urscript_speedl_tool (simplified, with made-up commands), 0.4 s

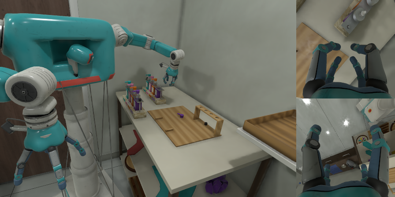R -227 328 308, 0 100 0, 75 0 66, 126, tips 0 -73 123, 72 0 123, 0 72 123, -72 0 123. L 165 341 1104, -12 93 35, -33 -37 87, 35, tips 0 24 123, 24 0 123, 0 -24 123, -24 0 123. Base. Camera 542, 2 40 92, 100 -4 0

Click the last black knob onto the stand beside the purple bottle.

right: speedl(in_tool([-0.001, 0.000, 0.000, 0.00, 0.00, 0.00]), a=5)
right: rq_move(0)
right: set_thumb([0.000, 0.000, 0.000])
right: set_index([0.000, 0.000, 0.000])
right: set_middle([0.000, 0.000, 0.000])
right: set_ring([0.000, 0.000, 0.000])
left: speedl(in_tool([-0.030, -0.174, -0.062, -0.38, -0.36, 0.73]), a=5)
left: rq_move(183)
left: set_thumb([0.000, 0.000, 0.000])
left: set_index([0.000, 0.000, 0.000])
left: set_middle([0.000, 0.000, 0.000])
left: set_ring([0.000, 0.000, 0.000])
set_base([0.000, 0.000, 0.000])
